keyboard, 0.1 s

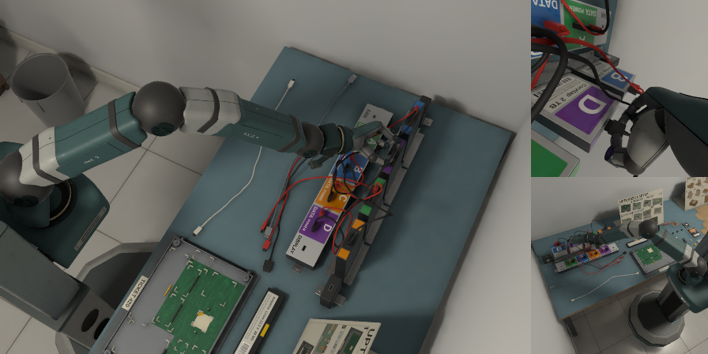R 215 1262 674, 79 43 -44, 46 5 88, 8, tips 17 31 107, 18 63 109, 6 45 63. Base. Camera 1431, -7 89 45, 100 7 0

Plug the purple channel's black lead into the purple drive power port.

> r1 s1 k1 x8
